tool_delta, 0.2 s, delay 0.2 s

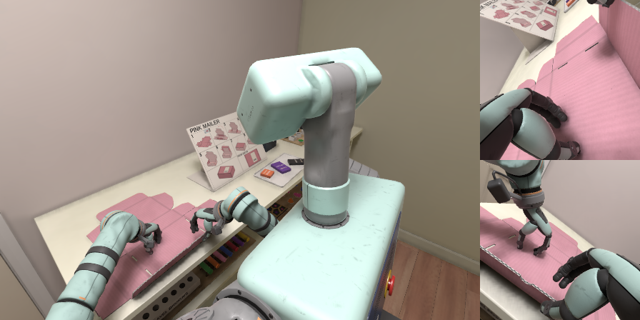R -125 548 539, -27 96 -5, -74 -17 65, 29, tips 12 19 104, 18 61 105, 4 61 105. L -282 617 554, 0 100 0, -16 0 -99, 31, tips 13 -18 104, 18 -61 105, 3 -61 105. Base. Camera 632, 0 47 88, 100 0 0

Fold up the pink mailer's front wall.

R499501503500500500499t500501500i500498500m500498500 L500502504499500500501t501501501i499500500m500500501 B500500500
